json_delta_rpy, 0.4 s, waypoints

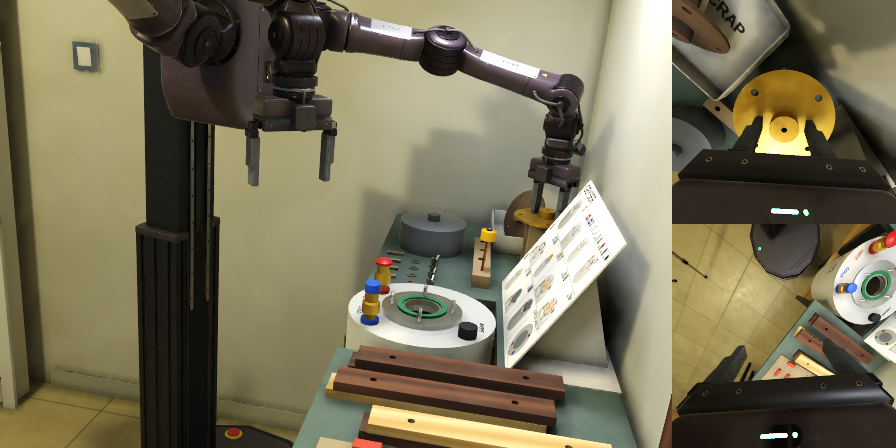R 323 -279 1158, 0 -1 -100, 58 82 -1, 110. L 615 442 973, 0 0 -100, 86 -51 0, 60. Base. Camera 833 -1193 1430, -40 86 -31, 90 44 6

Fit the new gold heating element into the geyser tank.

{"right": {"position": {"x": -0.1, "y": 0.2, "z": 0.2}}, "left": {"position": {"x": 0.3, "y": 0.0, "z": 0.6}, "rotation": {"roll": 0.5, "pitch": 0.1, "yaw": 0.0}, "grip": 0.12}, "base": {"forward": 0.2, "left": 0.2, "turn_left": 0.0}}
